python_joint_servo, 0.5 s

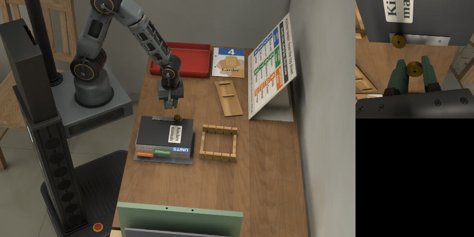R joints 40 13 135 2 33 -112, 301 -196 144, -1 3 -100, -94 34 2, 26. Torso joints 519. Base. Camera -314 -1380 1464, 33 60 -73, 88 -48 0
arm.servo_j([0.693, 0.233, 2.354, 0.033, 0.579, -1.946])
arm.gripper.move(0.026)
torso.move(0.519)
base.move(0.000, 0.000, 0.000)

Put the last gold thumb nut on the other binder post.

arm.servo_j([0.784, 0.167, 2.509, 0.010, 0.475, -2.670])
arm.gripper.move(0.000)
